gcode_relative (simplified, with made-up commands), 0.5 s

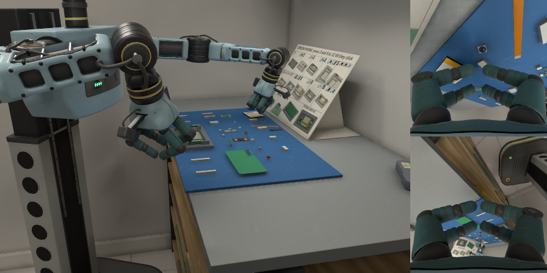R 418 -320 139, 7 33 -94, -98 19 0, 4, tips 19 -10 109, 19 10 109, -19 9 109, -19 -10 109. L 517 373 38, -33 9 -94, -27 -96 0, 9, tips 18 13 109, 19 -13 109, -19 -13 109, -19 13 109. Base. Camera 651 -918 401, -23 91 -33, 97 24 -1

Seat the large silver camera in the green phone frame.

T1 G91 G1 X0.0 Y0.0 Z0.0 A0.0 B0.0 C0.0 S3.9
T2 G91 G1 X4.3 Y-11.5 Z-15.5 A0.1 B0.3 C13.1 S9.0
